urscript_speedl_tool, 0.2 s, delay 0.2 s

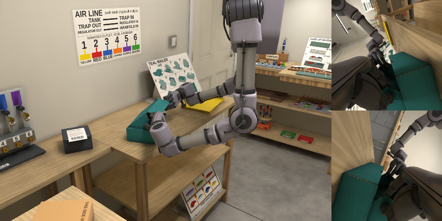R -37 539 1346, -93 27 -23, 21 -12 -97, 0, tips 14 40 122, 21 52 125, 5 53 124, -12 43 56, -28 40 51. L -84 541 1155, -71 28 65, -64 12 -75, 0, tips 15 -39 123, 21 -52 125, 5 -53 124, -12 -43 56, -28 -40 51. Base. Camera 638, 0 38 93, 100 0 0

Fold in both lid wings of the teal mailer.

speedl(in_tool([0.005, -0.001, 0.000, 0.01, 0.01, -0.04]), a=5) # right
rq_move(255) # right
set_thumb([0.000, 0.000, 0.000]) # right
set_index([0.000, 0.000, 0.000]) # right
set_middle([0.000, 0.000, 0.000]) # right
set_ring([0.000, 0.000, 0.000]) # right
set_little([0.000, 0.000, 0.000]) # right
speedl(in_tool([0.005, 0.000, -0.002, 0.00, 0.00, 0.00]), a=5) # left
rq_move(255) # left
set_thumb([0.000, 0.000, 0.000]) # left
set_index([0.000, 0.000, 0.000]) # left
set_middle([0.000, 0.000, 0.000]) # left
set_ring([0.000, 0.000, 0.000]) # left
set_little([0.000, 0.000, 0.000]) # left
set_base([0.000, 0.000, 0.00])
